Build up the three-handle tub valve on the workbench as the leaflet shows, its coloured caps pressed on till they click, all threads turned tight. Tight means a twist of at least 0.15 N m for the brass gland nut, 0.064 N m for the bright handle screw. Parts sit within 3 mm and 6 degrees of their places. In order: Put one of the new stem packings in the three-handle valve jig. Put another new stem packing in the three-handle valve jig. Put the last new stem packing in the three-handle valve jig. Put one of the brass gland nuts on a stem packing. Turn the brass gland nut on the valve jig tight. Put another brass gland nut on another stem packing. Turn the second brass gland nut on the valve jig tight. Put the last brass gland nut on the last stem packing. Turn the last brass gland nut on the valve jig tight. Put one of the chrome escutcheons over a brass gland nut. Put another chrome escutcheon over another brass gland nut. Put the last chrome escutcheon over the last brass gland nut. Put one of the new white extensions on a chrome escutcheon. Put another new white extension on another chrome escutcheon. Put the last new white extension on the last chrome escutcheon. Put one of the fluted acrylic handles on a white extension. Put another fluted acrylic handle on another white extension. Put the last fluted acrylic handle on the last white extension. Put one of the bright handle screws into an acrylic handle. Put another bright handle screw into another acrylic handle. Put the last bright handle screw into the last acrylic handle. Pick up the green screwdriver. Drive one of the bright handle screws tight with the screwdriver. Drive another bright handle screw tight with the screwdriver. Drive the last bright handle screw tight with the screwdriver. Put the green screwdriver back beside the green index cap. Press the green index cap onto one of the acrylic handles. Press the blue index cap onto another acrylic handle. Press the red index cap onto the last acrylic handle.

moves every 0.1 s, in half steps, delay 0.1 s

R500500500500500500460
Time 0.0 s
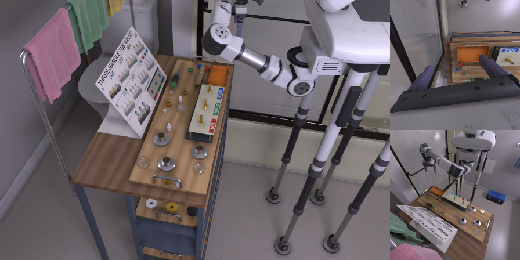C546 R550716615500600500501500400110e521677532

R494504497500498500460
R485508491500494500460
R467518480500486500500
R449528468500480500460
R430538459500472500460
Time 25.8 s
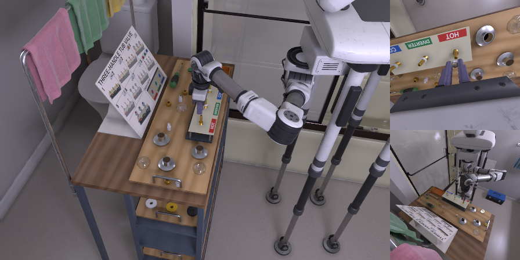C546 R508742505499600500481500402015e571698441

R502506498
hold
hold
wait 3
R500508500
R498516500
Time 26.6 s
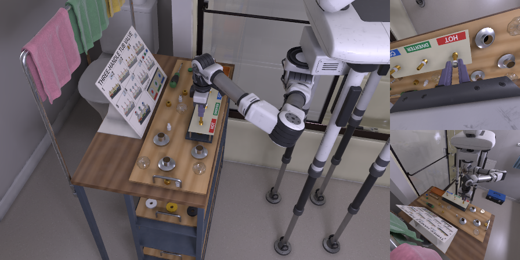C546 R509744504500600500480500402015e571699441

R498522500
R500522500
R502530500
R500536500
R500534500
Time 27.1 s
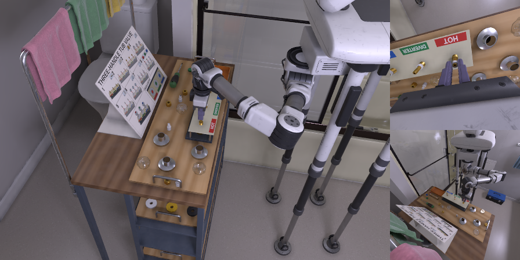C546 R509749504500600500480501402014e571701440

R500526500
R500514500
hold
hold
R500502500500500500511
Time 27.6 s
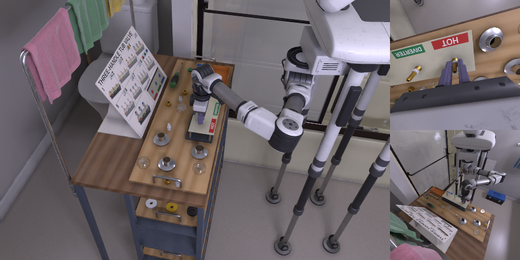C546 R509754504500600500480500402014e571704440

hold
hold
hold
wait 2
R500492500
R500478500
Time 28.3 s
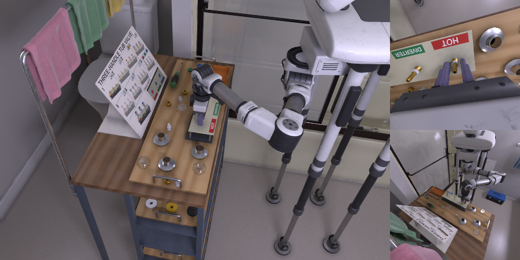C546 R509755504500600500480500402025e571704440

R498456502
R493430507
R479436525500492500511
R458472551500478500500
R440512572500468498500
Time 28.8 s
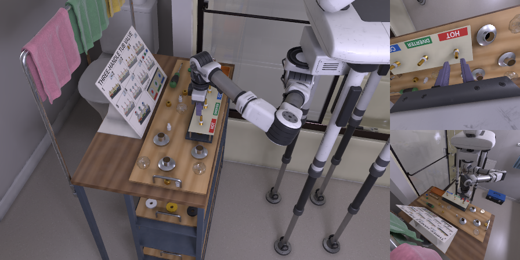C546 R506742507500600500484500401025e569698442

R430530585500464498500
R427534588500464500500
R429532589498464502500
R429534589500464502500
R427534590500462502500
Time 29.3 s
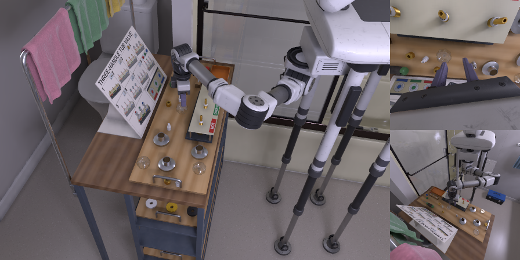C546 R488749528501600500515499401036e546695456

R432534581500464500500
R443530569500468500500
R459530547502478502500
R476528530502490502500
R489522514
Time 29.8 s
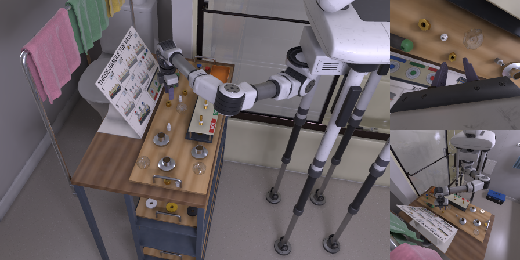C546 R474757545500600500540500408036e529698474

R495512505
R498504500
hold
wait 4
R500510500
R500522500
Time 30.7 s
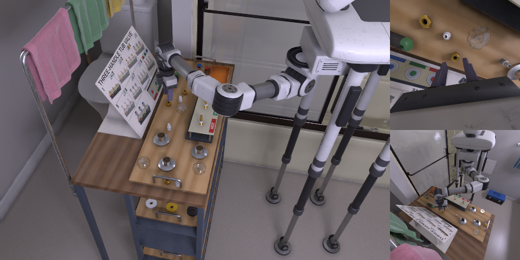C546 R473759546500600500540500408036e528699475

R500540500
R500550500500498500500
R500546500
R500532500
R500516500
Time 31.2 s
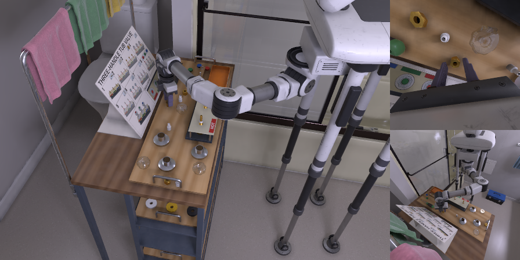C546 R473768546500600500540500409036e527704475

R500508500
R500504500
hold
R500500500498500500494
hold
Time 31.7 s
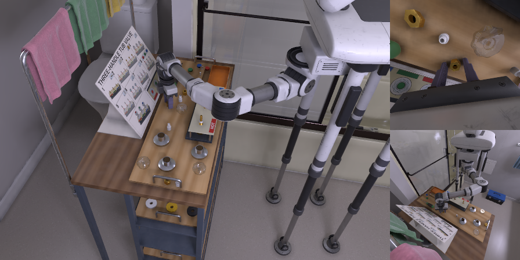C546 R473771546500600500540500409036e527705475

R500500500500500500500
hold
R500500500500500500494
hold
R500500500500500500494
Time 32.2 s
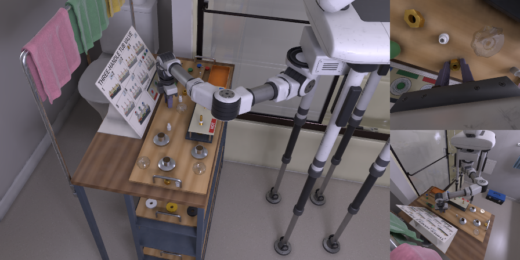C546 R473771546500600500540500409024e527705475

hold
R500500500500500500494
hold
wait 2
R500488500
R504474501
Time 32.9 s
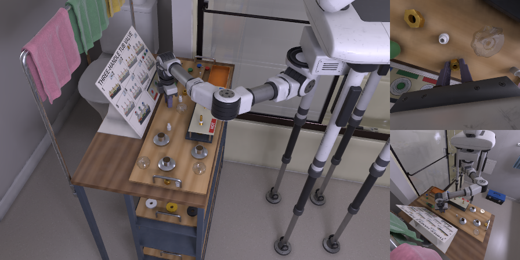C546 R473771546500600500540500409021e527705475

R522452502
R544440506
R569436511
R587440516
R597444516
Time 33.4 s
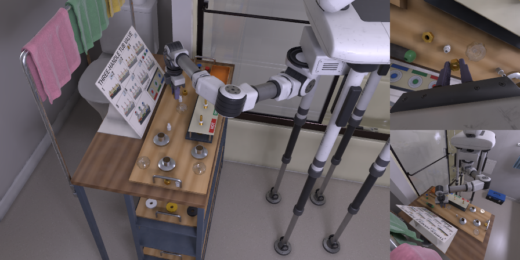C546 R484758548499600500541500409021e530698472

R599444516
R599446516
R597448516
R593454515
R585466514
